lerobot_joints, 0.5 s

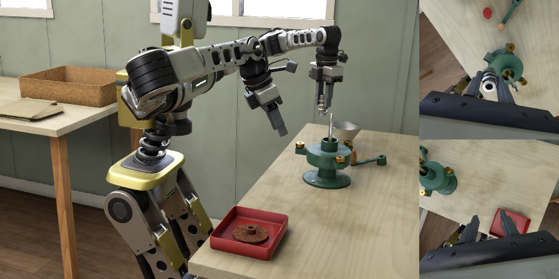R joints 129 55 -104 130 101 -72 -135, 379 -141 1064, 36 21 -91, 50 -86 0, 46. L joints 111 57 -94 103 104 -100 -86, 426 269 1035, 0 0 -100, 73 -68 0, 32. Torso joints 373. Base. Camera 637 -1287 1425, -34 88 -32, 93 36 0
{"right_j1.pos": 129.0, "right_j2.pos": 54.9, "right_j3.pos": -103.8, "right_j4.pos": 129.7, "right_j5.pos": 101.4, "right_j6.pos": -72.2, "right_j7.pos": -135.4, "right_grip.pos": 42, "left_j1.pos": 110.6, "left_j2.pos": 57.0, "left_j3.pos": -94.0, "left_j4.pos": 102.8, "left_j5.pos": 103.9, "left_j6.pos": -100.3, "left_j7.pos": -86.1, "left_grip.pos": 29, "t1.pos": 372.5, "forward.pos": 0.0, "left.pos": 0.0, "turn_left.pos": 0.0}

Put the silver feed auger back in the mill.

{"right_j1.pos": 128.9, "right_j2.pos": 55.0, "right_j3.pos": -103.9, "right_j4.pos": 129.9, "right_j5.pos": 101.2, "right_j6.pos": -72.1, "right_j7.pos": -135.3, "right_grip.pos": 42, "left_j1.pos": 113.7, "left_j2.pos": 41.4, "left_j3.pos": -93.1, "left_j4.pos": 89.8, "left_j5.pos": 108.2, "left_j6.pos": -102.1, "left_j7.pos": -80.3, "left_grip.pos": 18, "t1.pos": 373.7, "forward.pos": -0.1, "left.pos": 0.0, "turn_left.pos": 0.0}
